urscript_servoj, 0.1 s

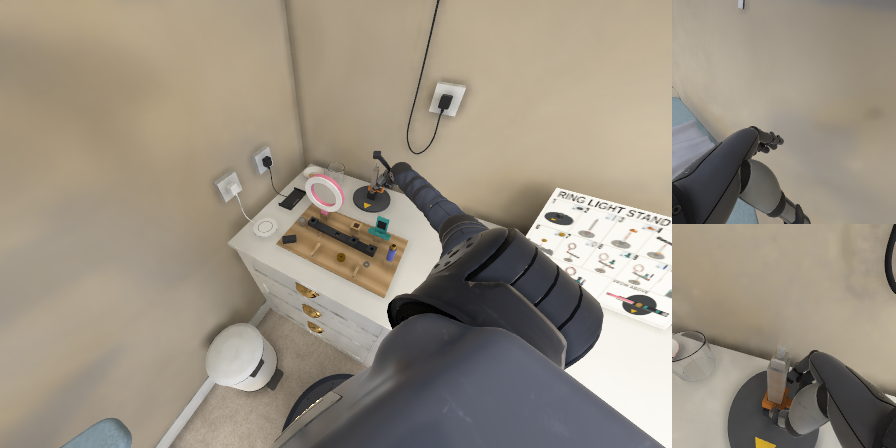R joints 17 50 -1 55 37 -42 63, 551 -679 80, 45 21 -87, 30 -95 -8, 17, tips 15 24 124, 15 68 125, 7 45 63, -10 43 56, -22 42 51. L joints 72 117 -69 135 45 -53 133, 428 500 429, 76 -21 -61, -26 -96 0, 96, tips 15 12 123, 21 -106 124, 4 -106 125, -13 -107 122, -28 -104 102. Torso joints 798. Base. Head -42 49. Camera 108 -52 706, 48 -43 -76, -67 -74 0
servoj([0.2927, 0.8709, -0.0105, 0.9631, 0.6381, -0.7279, 1.1061]) # right
rq_move(210) # right
set_thumb([0.015, 0.024, 0.124]) # right
set_index([0.015, 0.068, 0.125]) # right
set_middle([0.007, 0.045, 0.063]) # right
set_ring([-0.010, 0.043, 0.056]) # right
set_little([-0.022, 0.042, 0.051]) # right
servoj([1.2527, 2.0468, -1.2019, 2.3625, 0.7840, -0.9211, 2.3286]) # left
rq_move(0) # left
set_thumb([0.015, 0.012, 0.123]) # left
set_index([0.021, -0.106, 0.124]) # left
set_middle([0.004, -0.106, 0.125]) # left
set_ring([-0.013, -0.107, 0.122]) # left
set_little([-0.028, -0.104, 0.102]) # left
set_torso([0.798])
set_base([0.000, 0.000, 0.0000])
set_head([-0.7317, 0.8628])

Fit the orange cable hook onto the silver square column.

servoj([0.2972, 0.8551, -0.0154, 0.9350, 0.6305, -0.7010, 1.0983]) # right
rq_move(251) # right
set_thumb([0.016, 0.034, 0.123]) # right
set_index([0.016, 0.059, 0.123]) # right
set_middle([0.007, 0.045, 0.064]) # right
set_little([-0.021, 0.042, 0.051]) # right
servoj([1.2529, 2.0480, -1.2024, 2.3630, 0.7839, -0.9202, 2.3287]) # left
set_base([0.000, 0.000, -0.0002])
